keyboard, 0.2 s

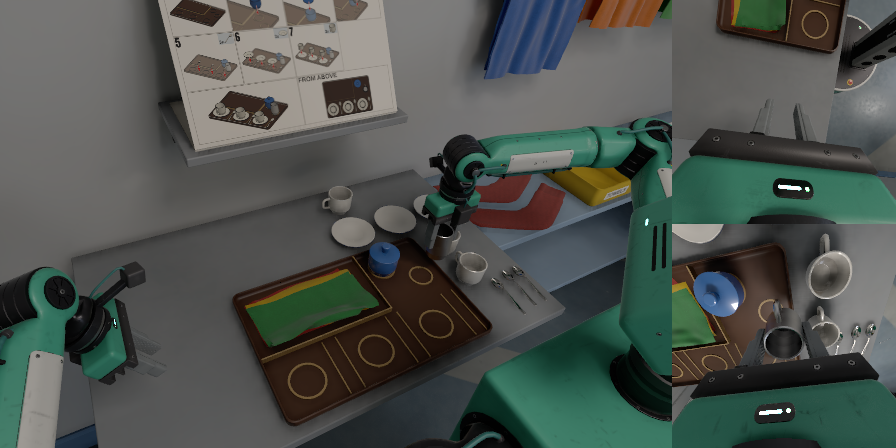R 282 659 732, 0 100 0, 88 0 47, 52. L -229 618 381, 43 87 23, 47 1 -88, 30. Base. Camera 774, 5 65 75, 100 -8 0

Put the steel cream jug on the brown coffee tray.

R> a16 f12 s9 x3
